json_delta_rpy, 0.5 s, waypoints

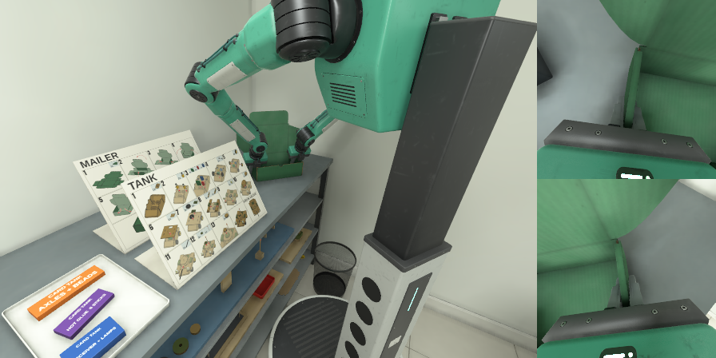R 633 -116 34, 53 -5 -85, -10 -100 0, 10. L 642 119 24, 48 -5 -87, -10 -100 0, 9. Base. Camera -410 548 547, 80 -40 -45, -43 -90 3

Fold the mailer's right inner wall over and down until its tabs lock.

{"right": {"position": {"x": -0.6, "y": -1.9, "z": -27.9}, "rotation": {"roll": -0.4, "pitch": 0.3, "yaw": -0.5}, "grip": 0.07}, "left": {"position": {"x": -1.1, "y": 3.8, "z": -23.5}, "rotation": {"roll": -0.3, "pitch": -2.5, "yaw": -0.4}, "grip": 0.07}, "base": {"forward": 0.0, "left": 0.1, "turn_left": 0.0}}
